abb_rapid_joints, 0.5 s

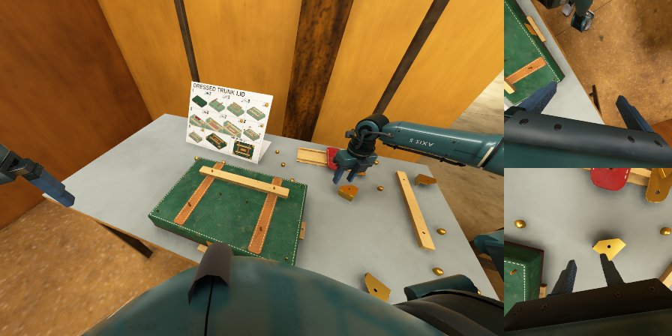R joints 82 70 -95 96 -94 78 27, 442 -402 95, -1 -1 -100, -1 -100 1, 44. L joints 144 81 -121 128 -70 102 -113, 310 331 303, 1 0 -100, -34 94 0, 110. Torso joints 416. Base. Head -10 45. Camera 109 -14 547, 70 -12 -71, -17 -98 0
T_ROB_R: MoveAbsJ [81.7,69.9,-95.5,95.7,-94.3,77.8,27.2], vmax, fine, tool0;
T_ROB_R: g_MoveTo 44.3;
T_ROB_L: MoveAbsJ [143.9,80.7,-121.1,128.2,-70.2,102.3,-113.0], vmax, fine, tool0;
T_ROB_L: g_MoveTo 110.0;
Set_torso [416.4];
Set_base [0.0,0.0,0.0];
Set_head [-10.0,45.1];

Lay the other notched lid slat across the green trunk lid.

T_ROB_R: MoveAbsJ [77.0,78.8,-94.0,81.7,-90.4,74.1,24.0], vmax, fine, tool0;
Set_base [-0.1,-0.1,0.0];
Set_head [-9.9,45.0];
